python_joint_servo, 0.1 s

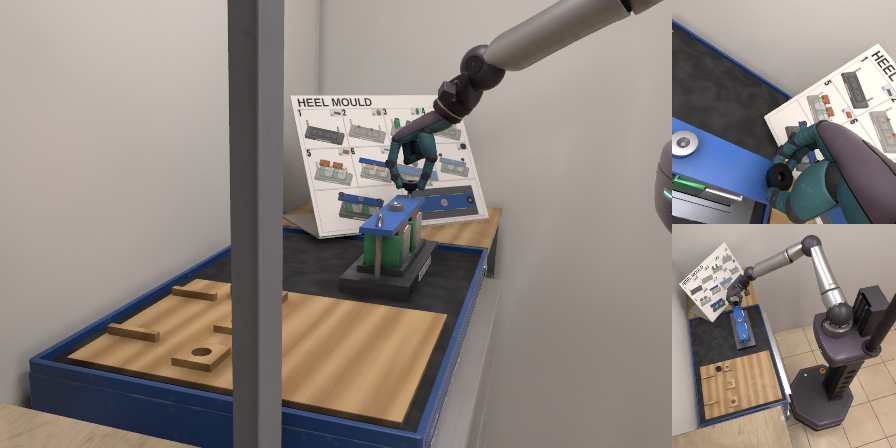R joints 82 68 54 84 -51 24 -13, 516 -397 138, 0 0 -100, 99 -14 0, 24, tips 16 26 124, 25 65 125, 6 66 125, -10 43 56, -22 42 51. Torso joints 930. Base. Camera 253 762 357, 32 -91 -25, -94 -34 3
arm.servo_j([1.433, 1.179, 0.949, 1.458, -0.893, 0.417, -0.220])
arm.gripper.move(0.024)
arm.move_thumb(0.016, 0.026, 0.124)
arm.move_index(0.025, 0.065, 0.125)
arm.move_middle(0.006, 0.066, 0.125)
arm.move_ring(-0.010, 0.043, 0.056)
arm.move_little(-0.022, 0.042, 0.051)
torso.move(0.930)
base.move(0.000, 0.000, 0.000)

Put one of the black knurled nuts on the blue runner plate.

arm.servo_j([1.427, 1.191, 0.935, 1.457, -0.899, 0.402, -0.219])
arm.gripper.move(0.009)
arm.move_thumb(0.019, 0.058, 0.112)
arm.move_index(0.022, 0.048, 0.120)
arm.move_middle(0.005, 0.049, 0.118)
arm.move_ring(-0.011, 0.042, 0.056)
arm.move_little(-0.021, 0.042, 0.051)
